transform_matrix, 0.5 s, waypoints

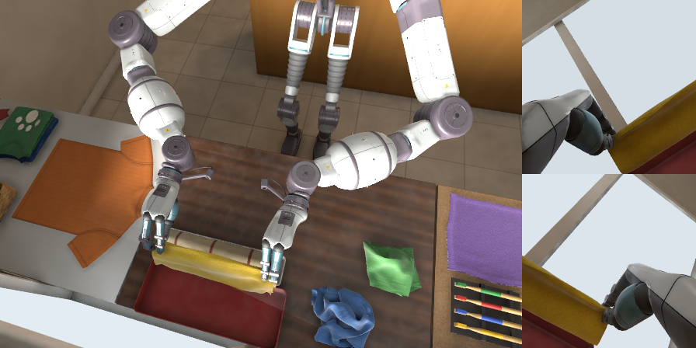R 974 -252 975, 76 0 -65, 65 0 76, 0, tips 21 46 154, 31 65 156, 5 64 155. L 970 47 975, 76 -3 -65, -65 3 -76, 0, tips 17 -49 153, 28 -65 156, 5 -65 154. Base. Camera 1102 118 1812, -42 -17 -89, -26 96 -7
right matrix: -0.001 0.651 0.759 0.974 1.000 0.001 0.001 -0.252 0.000 0.759 -0.651 0.975; gripper: 0.000; thumb: 0.021 0.046 0.154; index: 0.031 0.065 0.156; middle: 0.005 0.064 0.155
left matrix: -0.042 -0.648 0.760 0.970 -0.999 0.030 -0.030 0.047 -0.003 -0.761 -0.649 0.975; gripper: 0.000; thumb: 0.017 -0.049 0.153; index: 0.028 -0.065 0.156; middle: 0.005 -0.065 0.154
base: 0.000 0.000 0.000

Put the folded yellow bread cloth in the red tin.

right matrix: 0.001 0.648 0.762 1.075 1.000 0.002 -0.002 -0.261 -0.003 0.762 -0.648 0.935; thumb: 0.025 0.081 0.140; index: 0.028 0.041 0.145; middle: 0.007 0.053 0.149
left matrix: -0.057 -0.645 0.762 1.071 -0.998 0.041 -0.039 0.041 -0.006 -0.763 -0.646 0.933; thumb: 0.025 -0.081 0.140; index: 0.029 -0.041 0.146; middle: 0.006 -0.056 0.149
